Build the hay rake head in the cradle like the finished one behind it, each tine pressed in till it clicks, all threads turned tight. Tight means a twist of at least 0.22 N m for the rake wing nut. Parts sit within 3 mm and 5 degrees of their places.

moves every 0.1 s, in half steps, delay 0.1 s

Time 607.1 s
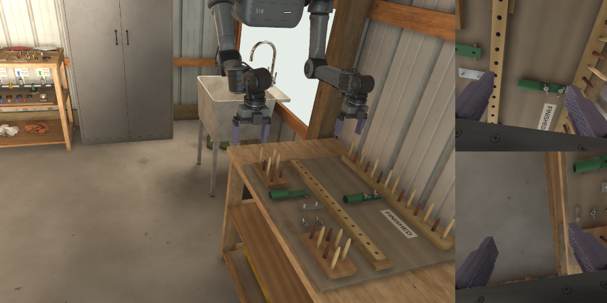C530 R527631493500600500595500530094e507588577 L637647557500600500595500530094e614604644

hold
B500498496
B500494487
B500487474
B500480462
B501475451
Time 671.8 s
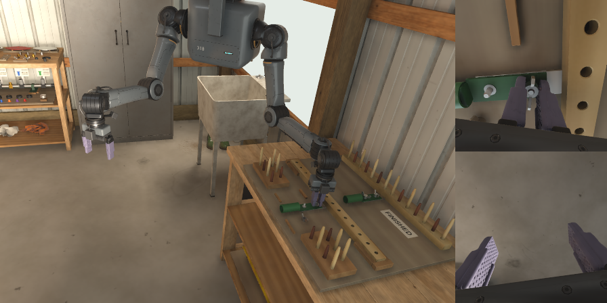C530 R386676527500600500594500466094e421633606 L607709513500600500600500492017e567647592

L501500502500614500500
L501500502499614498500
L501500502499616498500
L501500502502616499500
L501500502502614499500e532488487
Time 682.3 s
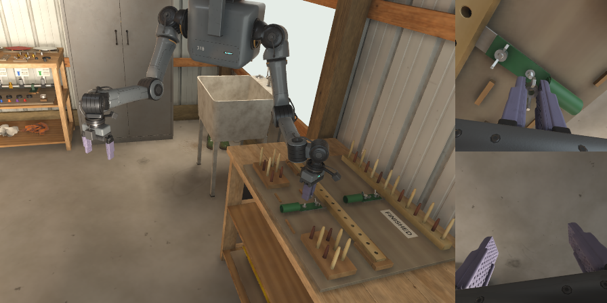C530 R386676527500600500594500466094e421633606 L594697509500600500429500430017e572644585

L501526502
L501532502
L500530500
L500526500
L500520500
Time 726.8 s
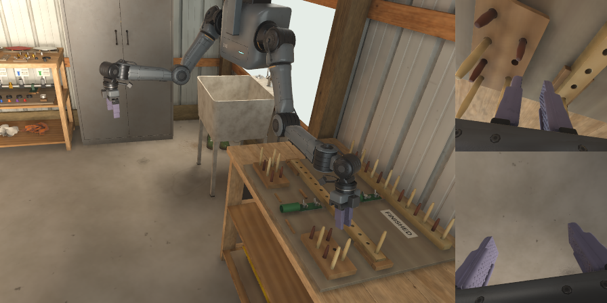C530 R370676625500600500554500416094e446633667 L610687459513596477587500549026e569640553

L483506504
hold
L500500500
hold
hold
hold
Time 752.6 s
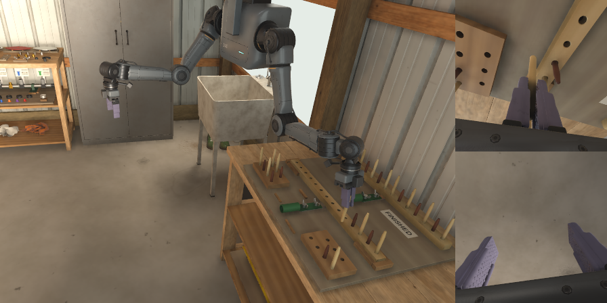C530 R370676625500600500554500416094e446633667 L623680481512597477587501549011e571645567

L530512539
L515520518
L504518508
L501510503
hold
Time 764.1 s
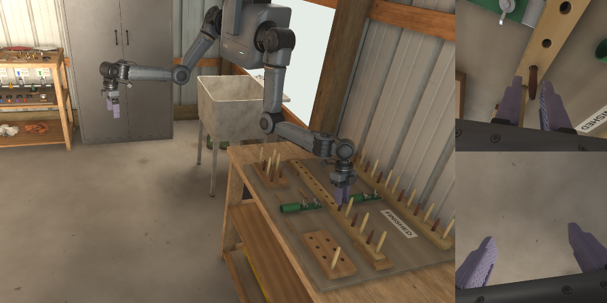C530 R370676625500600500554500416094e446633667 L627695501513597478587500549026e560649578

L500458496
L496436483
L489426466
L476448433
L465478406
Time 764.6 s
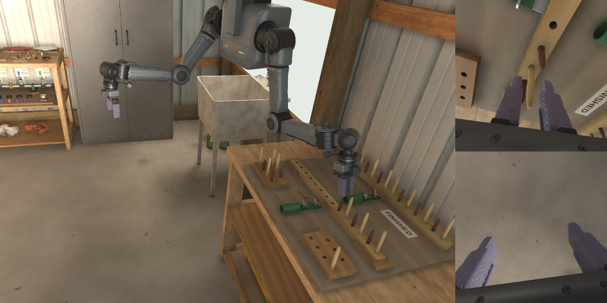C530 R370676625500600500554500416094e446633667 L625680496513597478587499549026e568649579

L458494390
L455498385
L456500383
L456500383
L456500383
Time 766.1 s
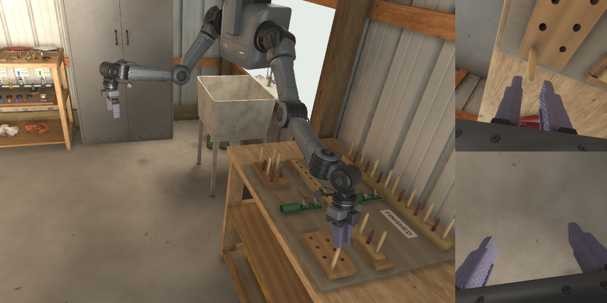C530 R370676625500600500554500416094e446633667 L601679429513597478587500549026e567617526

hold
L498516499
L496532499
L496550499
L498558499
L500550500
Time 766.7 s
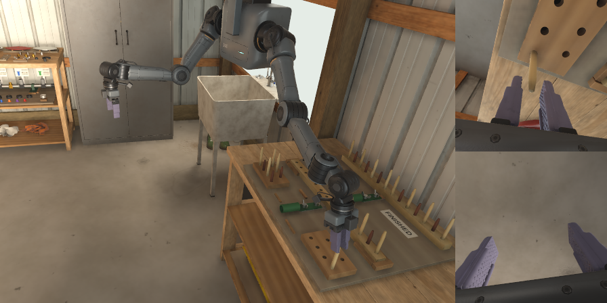C530 R370676625500600500554500416094e446633667 L600685429513597478587500549026e567615525

L501532498500500500474
L501514498
hold
hold
hold
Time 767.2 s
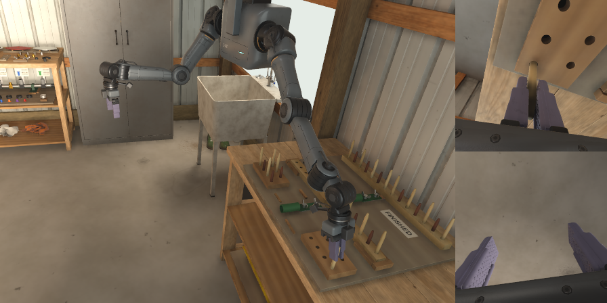C530 R370676625500600500554500416094e446633667 L600693429513597478587500549012e569611522

hold
L499498502
L500484500
L502464501
L503436503
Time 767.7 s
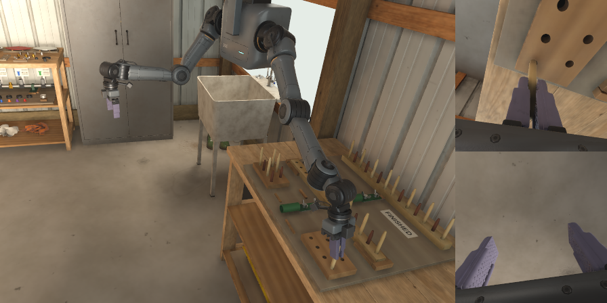C530 R370676625500600500554500416094e446633667 L600691429513597478587500549011e568613523

L503420514
L511436540500500500500
L520466572
L528492598
L531504607
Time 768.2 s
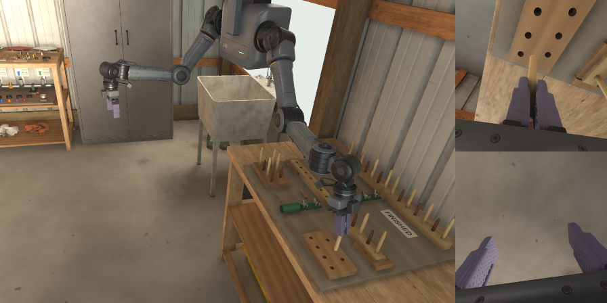C530 R370676625500600500554500416094e446633667 L604675440513596477587500549011e568626534

L534510611
L535510611
L535510611
L534510611
L533510612
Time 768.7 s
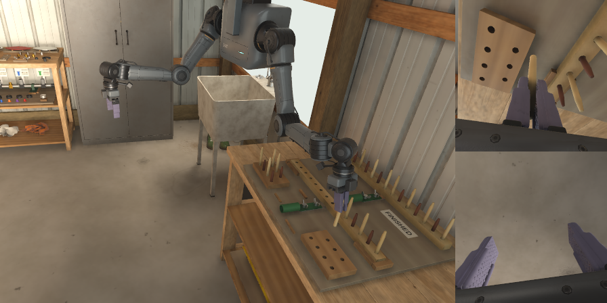C530 R370676625500600500554500416094e446633667 L612677471513596477587500549011e572642559

L533510612
L535510611
L534510609
L530508598
L526508584
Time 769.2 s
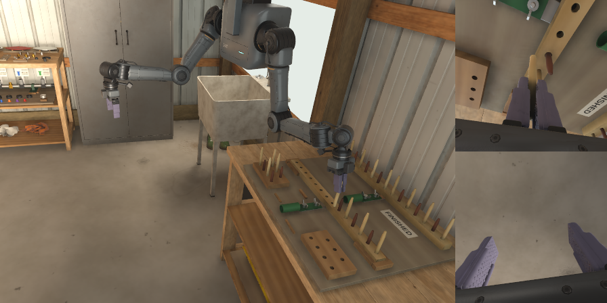C530 R370676625500600500554500416094e446633667 L621680502513597477587500549011e569649583

L518516556
L507522526
L501518509
L501510503
hold
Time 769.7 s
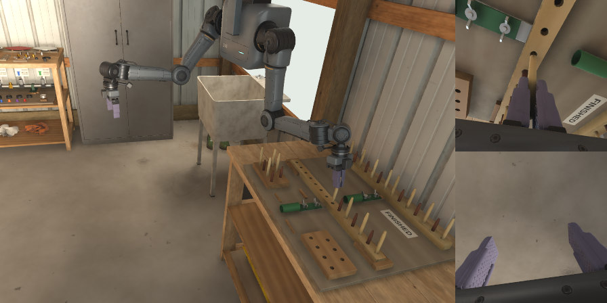C530 R370676625500600500554500416094e446633667 L624684512513597478587500549011e562651590

hold
hold
L501504498
L501510496
L501514498
L500518500
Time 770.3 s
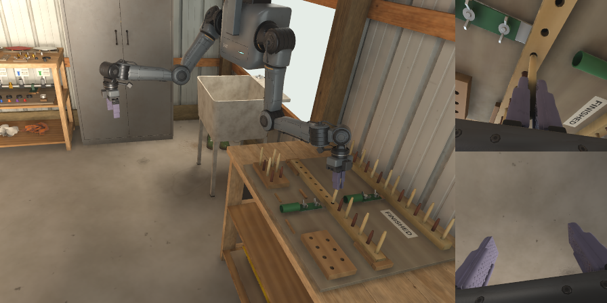C530 R370676625500600500554500416094e446633667 L624685512513597478587500549011e561651589

L500526500
L500530500
L497530501
L497530503
L496526505
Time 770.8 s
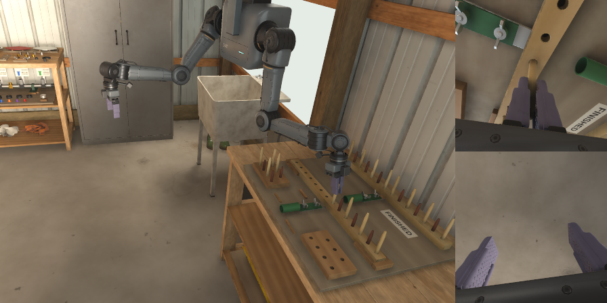C530 R370676625500600500554500416094e446633667 L624691512513597477587500549011e556651586

L496524505
L497506503
L497492501
L500488500
hold
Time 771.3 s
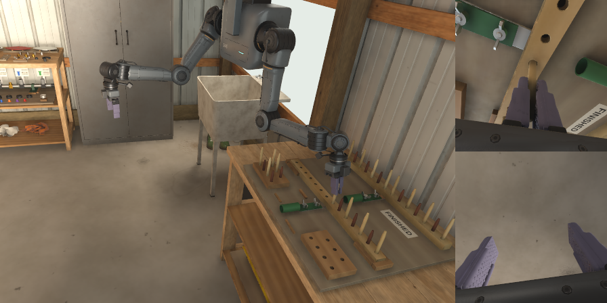C530 R370676626500600500554500416094e446633667 L624692512513597477587500549011e556651586

hold
hold
hold
L500498500
L500504500499500502515
hold
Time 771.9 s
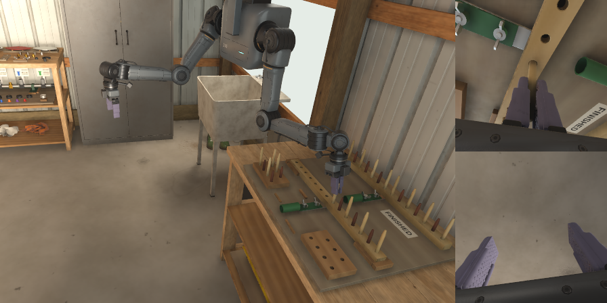C530 R370676625500600500554500416094e446633667 L624691512513597478587500549011e556651586

hold
hold
hold
hold
L500500500
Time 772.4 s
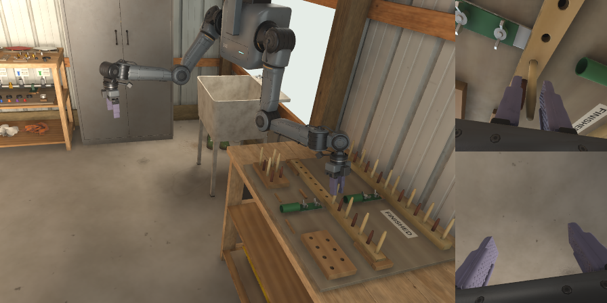C530 R370676625500600500554500416094e446633667 L624691512513597477587500549026e556651586

L500486500
L500466500
L500442500
L496430499
L479446494
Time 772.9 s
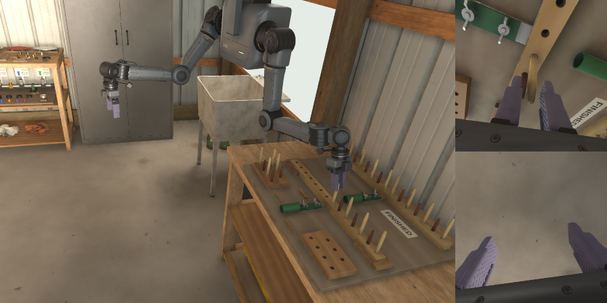C530 R370676625500600500554500416094e446633667 L624684512513597477587500549026e561651589

L455470490
L425492483e525496531
L407504476e524496532
L398508475e523496525
L395508474e526494516
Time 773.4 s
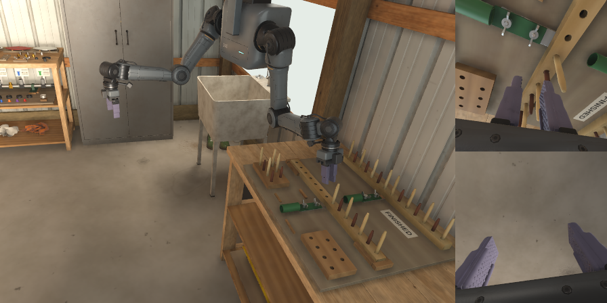C530 R370676625500600500554500416094e446633667 L609676508513597477587500549026e571650597

L395508474
L401508474
L427506479
L454504487
L479502494
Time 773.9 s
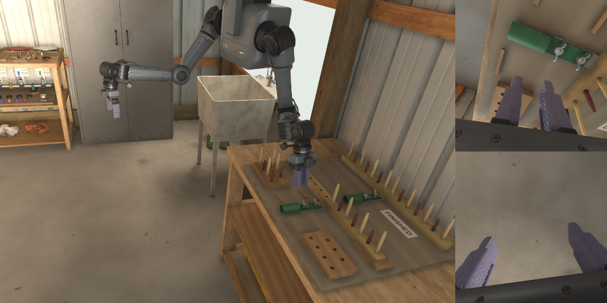C530 R370676625500600500554500416094e446633667 L582679501513597477587500549026e579648597

L494500498
L499498497500500500500
hold
hold
hold
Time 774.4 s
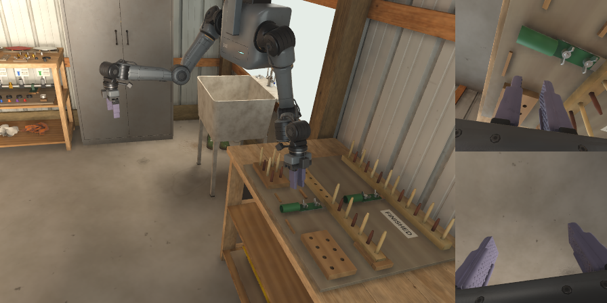C530 R370676625500600500554500416094e446633667 L579679500513597477587500550026e580647596

B498494500
B493485500
L500504506 B488475500
B483465500
B480456500
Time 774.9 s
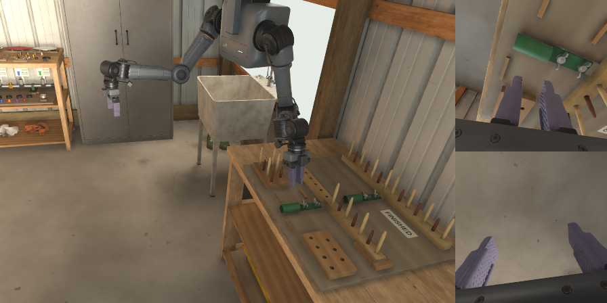C530 R369676632500600500554500416094e445633674 L579679507513597477587500549026e579647603

B477450499
B475446499
B473443500
B473442500
B473443499
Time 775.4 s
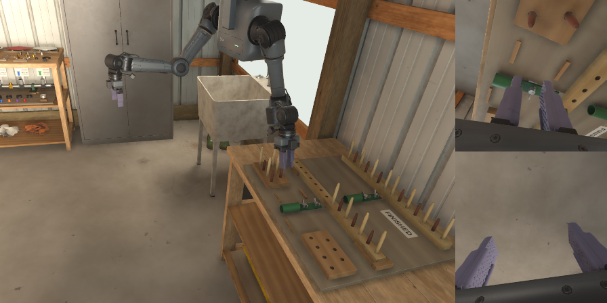C530 R365676663500600500554500416094e441633705 L574679537513597477587500549026e575647633

B475447499
B478452500
B481459500
B485467500
B489477500
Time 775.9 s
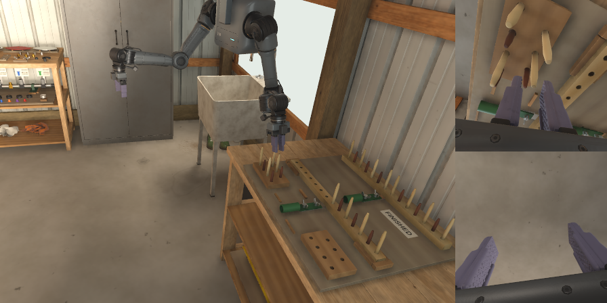C530 R361676695500600500554500416094e437633736 L570679569513597478587500549026e570647665

B494487500
hold
hold
hold
hold
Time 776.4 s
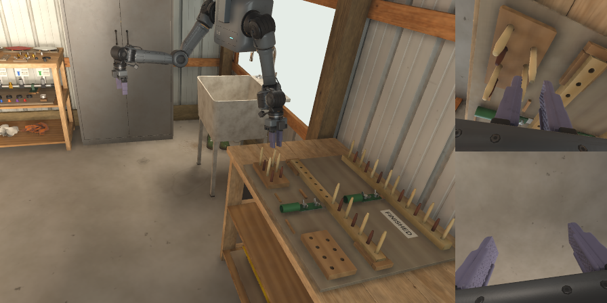C530 R360676701500600500554500416094e436633743 L569679576513597477587500549026e569647672

hold
hold
hold
L503514499
L503532497
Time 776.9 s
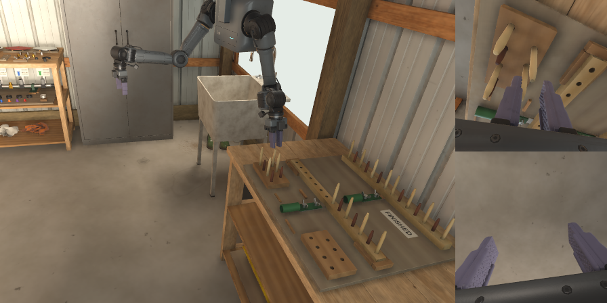C530 R360676701500600500554500416094e436633743 L569679576513597477587500549026e569647672

L501550498
L500558500
L499548502
L500532500500500500474
L503516499
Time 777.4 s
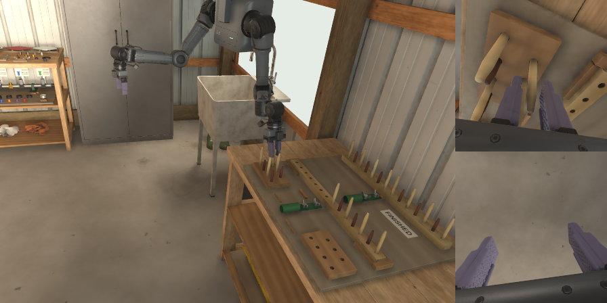C530 R359676702500600500554500416094e436633743 L569692575512597478587500549026e558650674

hold
hold
hold
hold
hold
hold
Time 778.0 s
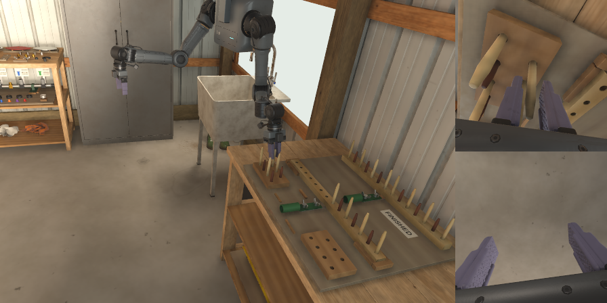C530 R360676702500600500554500416094e436633743 L569693575512597478587500549018e556650674

hold
hold
L500496500
L500482500
L500464500
L503438497
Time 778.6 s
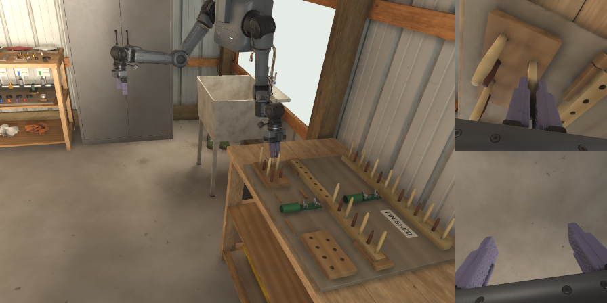C530 R360676702500600500554500416094e436633743 L569692575513597478587500549011e558650674

L510420489
L531436469
L550464446
L564490430
L576502421
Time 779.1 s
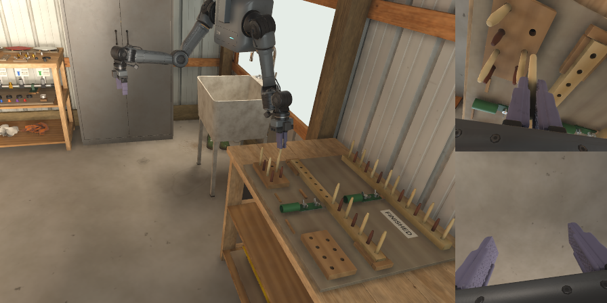C530 R360676702500600500554500416094e436633743 L576676569512597478587500549011e567648664

L579508418
L580508416
L580508416
L582508417
L582508417
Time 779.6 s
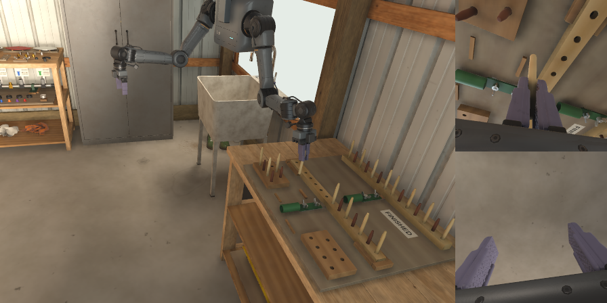C530 R360676702500600500554500416094e436633743 L597678546512597478587501549011e561644639

L579508418
L573508424
L562508435
L541514458
L520520480
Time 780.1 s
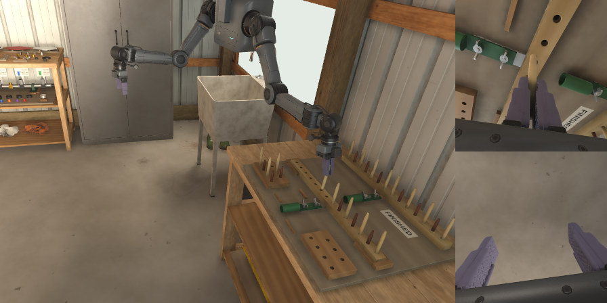C530 R360676701500600500554500416094e436633743 L618680526512597478587501549011e567628615

L508520495
L503510499
L501504498
hold
hold
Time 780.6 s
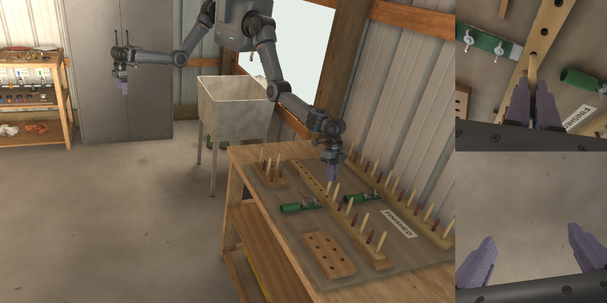C530 R360676701500600500554500416094e436633743 L620684523512597478587500549011e568625612

hold
L503504499
L503510497
L503514499
L500518500
L500526500
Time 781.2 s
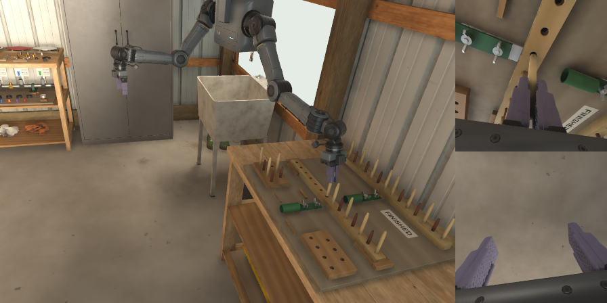C530 R360676701500600500554500416094e436633743 L621686522512597478587500549011e568624611

L500530500
L499530502
L499528504
L498524506
L497522508
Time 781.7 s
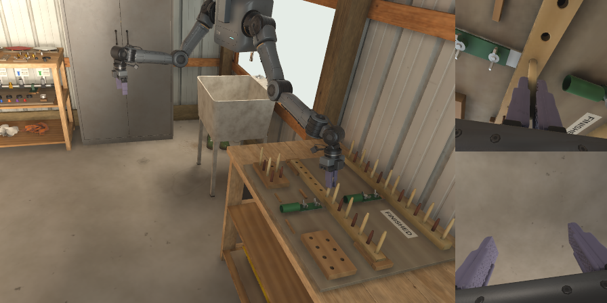C530 R360676701500600500554500416094e436633743 L621691522512597477587500549011e568624611

L498508506
L499494504
L499490502
L503490499
hold
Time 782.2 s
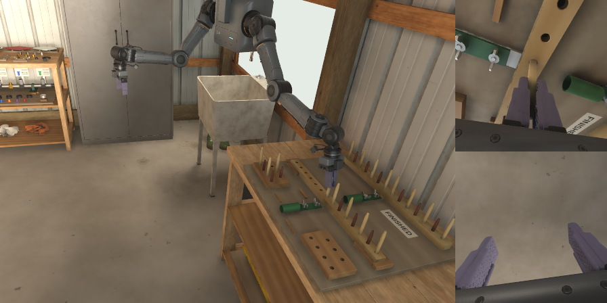C530 R360676702500600500554500416094e436633743 L621691522512597477587500549011e568624611

hold
L502496501
L502500501500500500515
L502502501
hold
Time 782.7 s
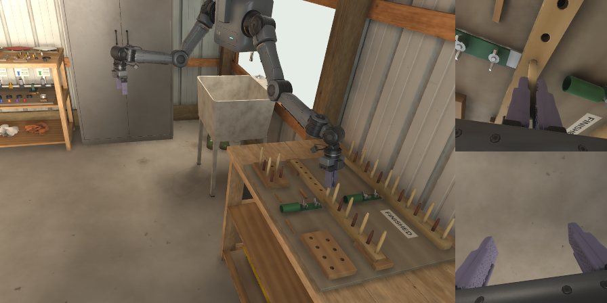C530 R360676701500600500554500416094e436633743 L621691522512597478587501549011e568624611

hold
hold
hold
L500496500
L500484500
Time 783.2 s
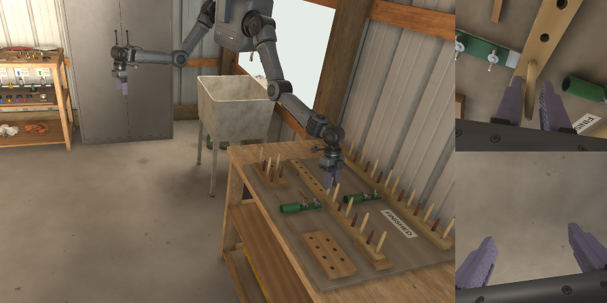C530 R360676702500600500554500416094e436633743 L621691523512597478587500549026e568624611

L500466500
L498446499
L496436500
L486454510
L468480522
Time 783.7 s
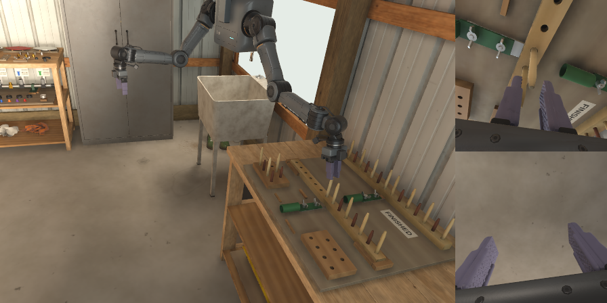C530 R360676701500600500554500416094e436633743 L620679523513597477587500549026e568625612

L444504541
L427518554
L416526561
L413526562
L411526563
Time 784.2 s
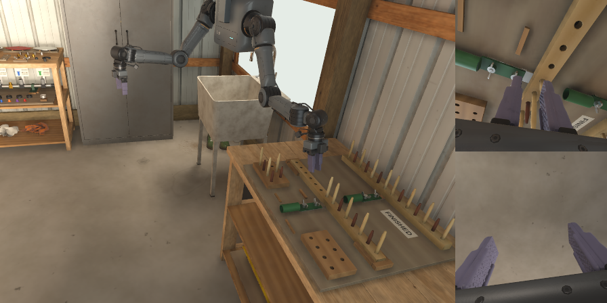C530 R360676702500600500554500416094e436633743 L602681536513597477587500549026e561638626

L411526563
L416526561
L422524556
L442518543
L463510525
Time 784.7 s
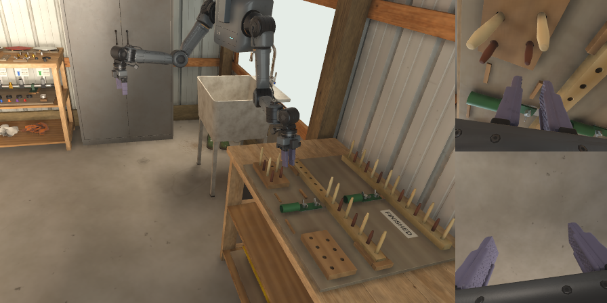C530 R360676702500600500554500416094e436633743 L579688552513597477587500549026e556648648

L484504509
L495502502
hold
hold
L503516499
L503532499
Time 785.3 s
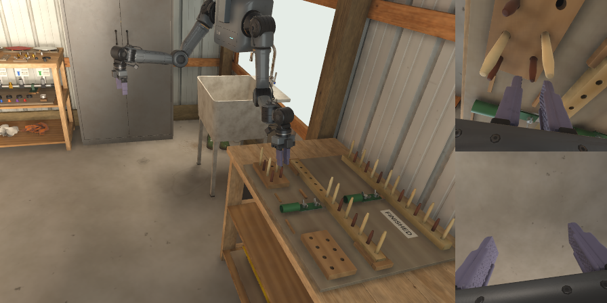C530 R360676702500600500554500416094e436633743 L576689554512597477587500549026e556649652

L500534500
L500528500
L500516500
hold
L500500500
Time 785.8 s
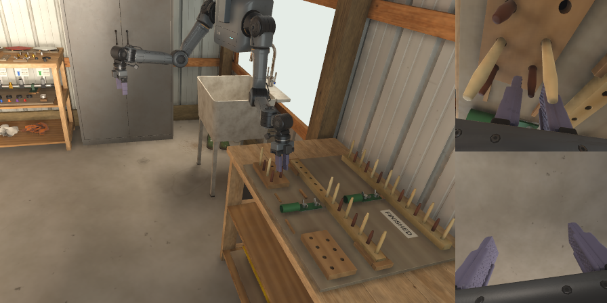C530 R360676701500600500554500416094e436633743 L576696554512597478587500549026e551649652

L500500500500500500474
hold
hold
hold
hold
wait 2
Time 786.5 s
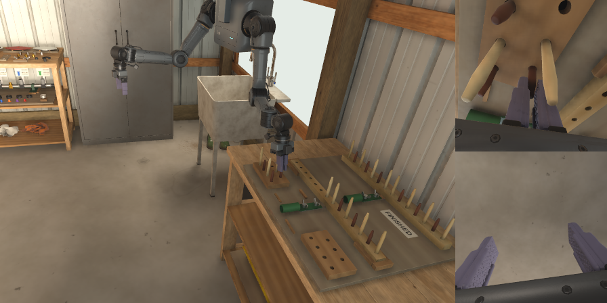C530 R360676701500600500554500416094e436633743 L576696554512597478587500549010e550649652

hold
L500496500
L500482500
L503466499
L505444498
L513430494
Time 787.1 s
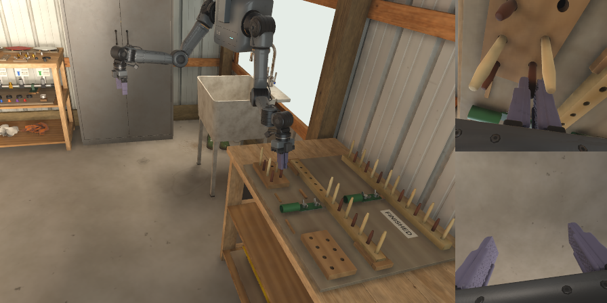C530 R360676702500600500554500416094e436633743 L576692554512597477587500549010e553649652

L537444480
L564468466500500500500
L582486456
L594494452
L600496449
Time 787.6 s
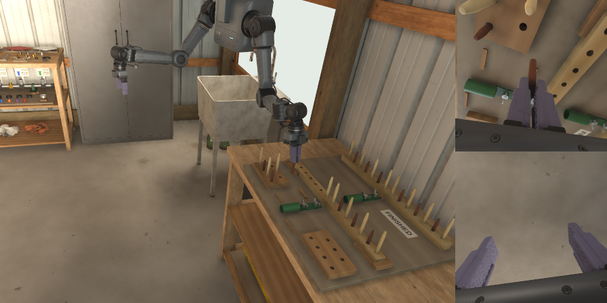C530 R360676702500600500554500416094e436633743 L589680548512597478587501549010e560646643

L600496449
L589498456
L573500463
L548510475
L524518487e502486477
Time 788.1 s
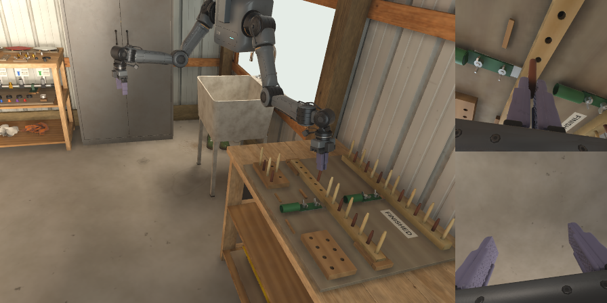C530 R360676701500600500554500416094e436633743 L614680535512597478587501549010e564636625

L510518497e495494490
L502510501
hold
hold
hold
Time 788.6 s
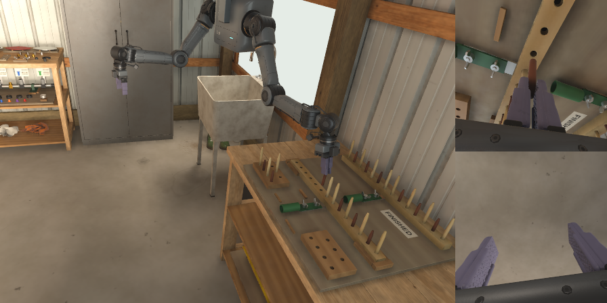C530 R360676702500600500554500416094e436633743 L617683534512597477587500549010e564634622

L501510498
L501520498
L498522499
L499522502
L500522500
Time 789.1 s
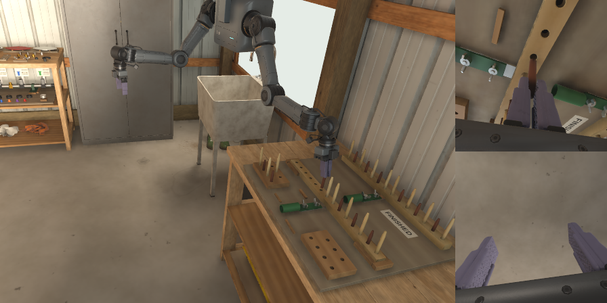C530 R360676701500600500554500416094e436633743 L617687533512597477587500549010e563634621

L500522500
L500524500
L500528500
L499530502
L499528504
